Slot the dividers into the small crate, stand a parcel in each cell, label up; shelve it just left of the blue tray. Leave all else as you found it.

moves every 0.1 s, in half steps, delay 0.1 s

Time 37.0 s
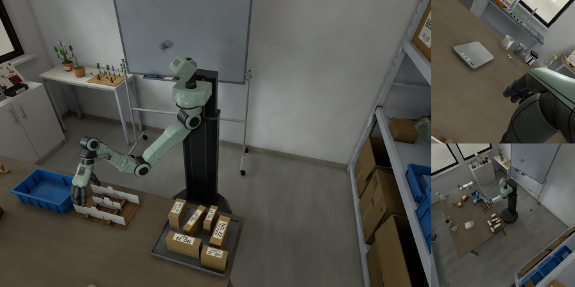C538 R347767484500600500473500404115t519487648i527625649m505626650r484626645e396776545

hold
R493496512501500503500
R482492529499500509500
R470484550498502515500
R457480570497504520500
R451480580498506527500
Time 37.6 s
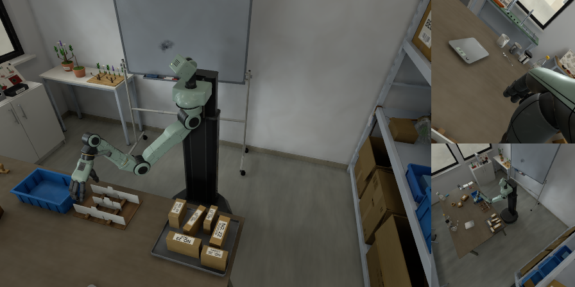C538 R340764494489599499472496404115t519487648i527625649m505626650r484626645e394777550

R449482584497508531500
R460486574499512532500
R473494556501514533500
R483498539501516533500
R491498527502520532500
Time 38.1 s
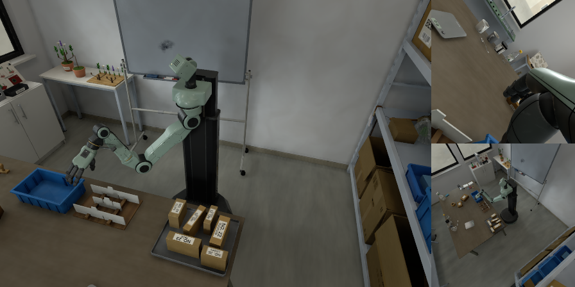C538 R329761511462593499465485407115t519487648i527625649m505626650r484626645e395784559

R493496519503522530500
R492492516506524529500
R493490515507524527500
R494488513507524527500
R494488510505520522500
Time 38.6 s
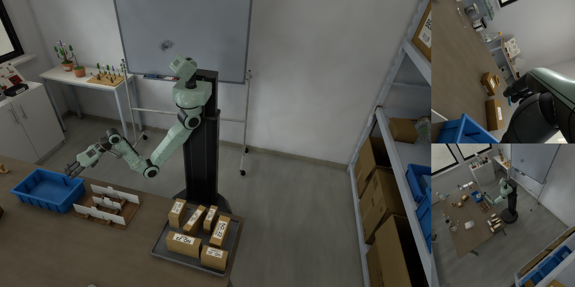C538 R326758517440579513451476416115t519487648i527625649m505626650r484626645e405793558

R496492507505514515500
R498494503504508509500
hold
hold
R499500502
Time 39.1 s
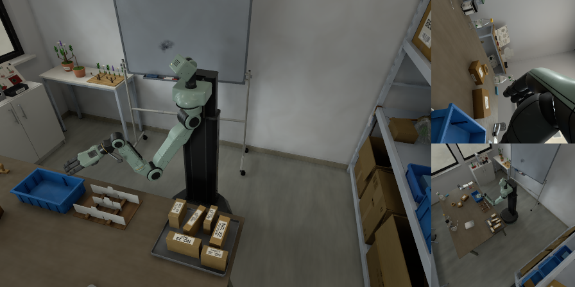C538 R325756519434572520446473420115t519487648i527625649m505626650r484626645e410796556

R484496514504504498500
R466490529509508494500
R447482545511510490500
R434478558513512487500
R426476567517516484500
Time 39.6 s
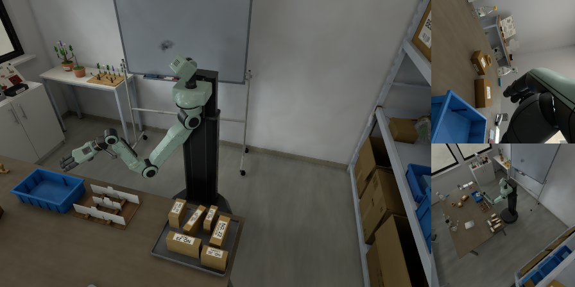C538 R314753529441574531439484422115t519487648i527625649m505626650r484626645e400787556

R424474571519518484500
R427474570519520481500
R430476569517522480500
R436480562517522480500
R448484555518522478500
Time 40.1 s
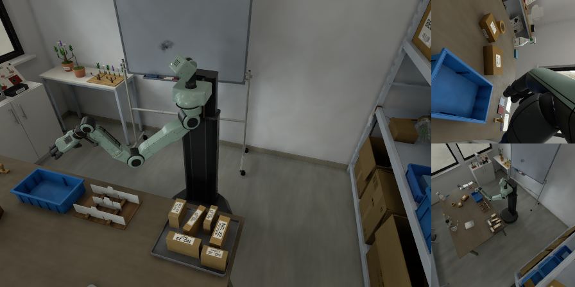C538 R297747547462576552425507434115t519487648i527625649m505626650r484626645e385771558

R458486542516524477500
R463490534515524479500
R470492526511522481500
R476494520509522482500
R483496513508516486500
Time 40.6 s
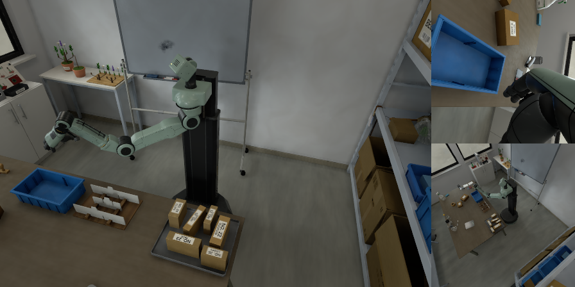C538 R287744559492573568417533455115t519487648i527625649m505626650r484626645e375749558

R489498507506510490500
R495500501503506495500
R499498502500502500500
hold
hold
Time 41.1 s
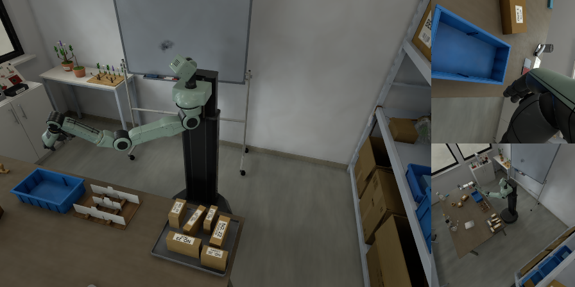C538 R285744561503571570416540463115t519487648i527625649m505626650r484626645e373738558

hold
B500500503
B500500510
R501500498 B501500519
B501500526
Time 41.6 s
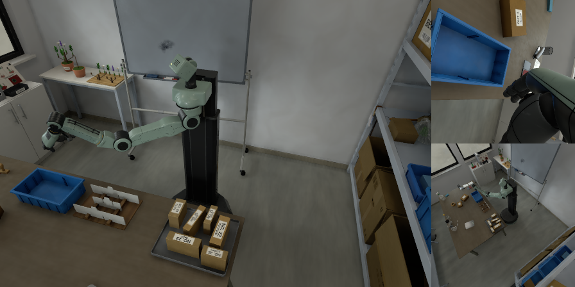C538 R286744557501571570417540461115t519487648i527625649m505626650r484626645e373738557

R501500494 B501500533
B501500540
B501500546
B501500551
B502500556
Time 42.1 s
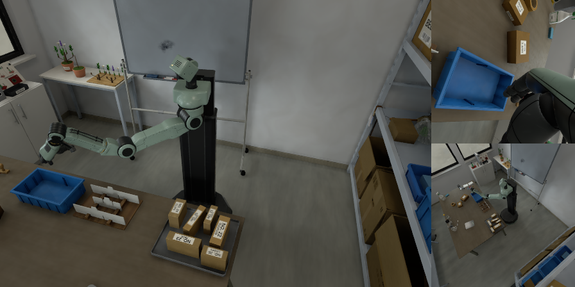C538 R298744525489571569425540447115t519487648i527625649m505626650r484626645e384738539

B502500560
R502500497 B502500563
B502500565
R502498501 B502500566
B502500566
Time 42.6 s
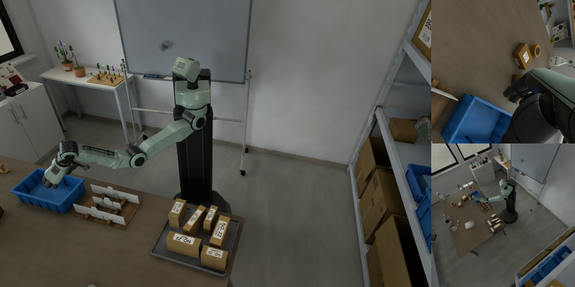C538 R321744488474571566438540432115t519487648i527625649m505626650r484626645e400738523

B502500566
B502500565
B502500562
B502500559
B502500554
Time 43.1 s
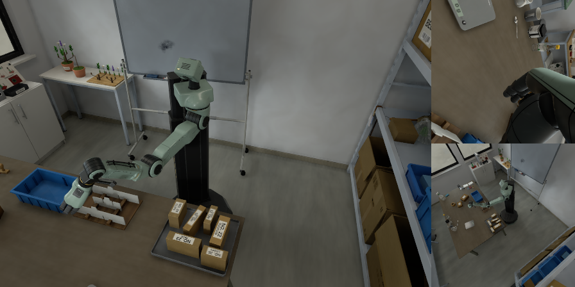C538 R359744451458571556458540418115t519487648i527625649m505626650r484626645e428738504

B501500549
B501500544
R499500502 B501500538
R499500502 B501500531
B501500524
